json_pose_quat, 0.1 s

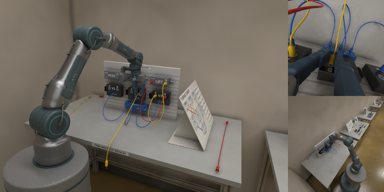R 653 -80 165, 16 1 -99, -6 100 0, 18. Base. Camera -523 -722 593, 85 43 -31, 46 -89 3
{"arm": {"position": [0.653, -0.080, 0.165], "rotation": [0.081, -0.030, 0.996, 0.003], "gripper": 0.018}, "base": [0.000, 0.000, 0.000]}

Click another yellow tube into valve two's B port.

{"arm": {"position": [0.654, -0.079, 0.161], "rotation": [0.119, -0.030, 0.992, 0.004]}}
